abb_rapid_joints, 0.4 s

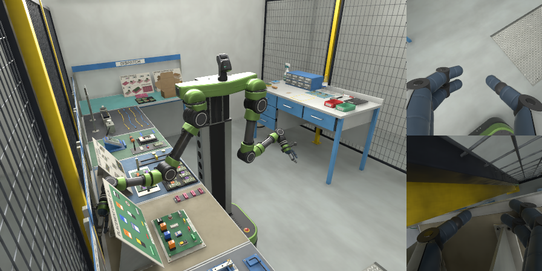R joints 79 34 73 61 -64 106, 350 -878 916, 44 -34 -83, -83 18 -52, 49, tips 0 -13 146, 12 60 147, -12 48 147. L joints 99 -17 123 52 -108 44, 169 552 809, 33 51 -79, 78 -62 -6, 35, tips 0 26 146, 12 -25 147, -12 -25 146. Torso joints 556. Base. Camera 1425 -790 1866, -82 37 -43, 43 90 -5
T_ROB_R: MoveAbsJ [78.9,33.5,72.7,60.9,-64.2,106.1], vmax, fine, tool0;
T_ROB_R: g_MoveTo 49.3;
T_ROB_R: Set_thumb [0.0,-12.7,145.7];
T_ROB_R: Set_index [11.5,59.6,146.9];
T_ROB_R: Set_middle [-11.5,47.9,146.7];
T_ROB_L: MoveAbsJ [99.2,-16.8,123.4,52.1,-108.1,44.3], vmax, fine, tool0;
T_ROB_L: g_MoveTo 34.6;
T_ROB_L: Set_thumb [0.0,26.4,145.6];
T_ROB_L: Set_index [11.5,-25.3,146.6];
T_ROB_L: Set_middle [-11.5,-25.3,146.3];
Set_torso [555.9];
Set_base [0.0,0.0,0.0];

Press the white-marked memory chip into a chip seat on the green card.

T_ROB_R: MoveAbsJ [78.8,30.5,75.7,60.2,-59.3,108.7], vmax, fine, tool0;
T_ROB_R: g_MoveTo 49.1;
T_ROB_R: Set_thumb [0.0,-12.0,145.4];
T_ROB_R: Set_middle [-11.5,48.2,146.5];
T_ROB_L: g_MoveTo 34.9;
T_ROB_L: Set_thumb [0.0,26.4,145.0];
T_ROB_L: Set_index [11.5,-25.8,146.3];
T_ROB_L: Set_middle [-11.5,-25.4,146.1];
